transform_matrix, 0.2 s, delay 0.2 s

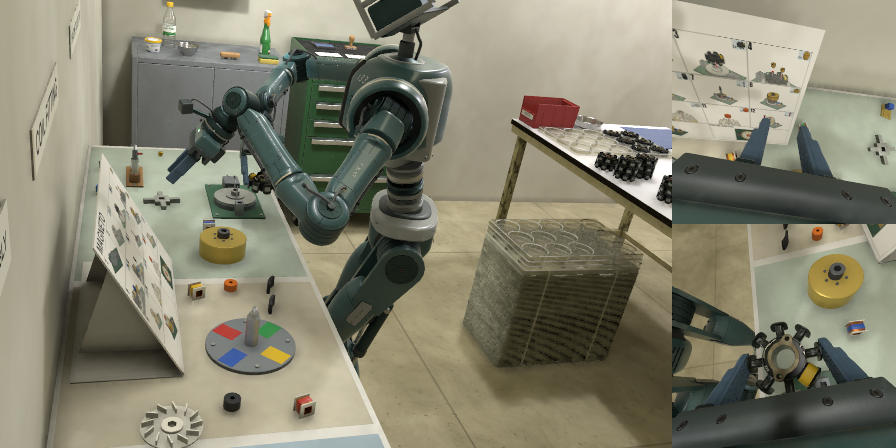R 336 50 977, -24 55 -80, 92 40 0, 86. L 479 372 1093, 61 14 -78, 24 -97 1, 36. Base. Camera 87 1678 1649, 3 -91 -42, -99 -9 14
right matrix: -0.320 0.917 -0.240 0.336 0.734 0.400 0.550 0.050 0.600 0.000 -0.800 0.977; gripper: 0.086
left matrix: 0.757 0.242 0.607 0.479 0.195 -0.970 0.145 0.372 0.624 0.009 -0.782 1.093; gripper: 0.036
base: 0.000 0.000 0.000

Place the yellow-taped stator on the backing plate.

right matrix: -0.319 0.917 -0.240 0.336 0.732 0.399 0.552 0.049 0.602 0.000 -0.799 0.978; gripper: 0.077
left matrix: 0.757 0.243 0.606 0.480 0.194 -0.970 0.146 0.371 0.623 0.007 -0.782 1.093
base: 0.015 -0.038 0.061
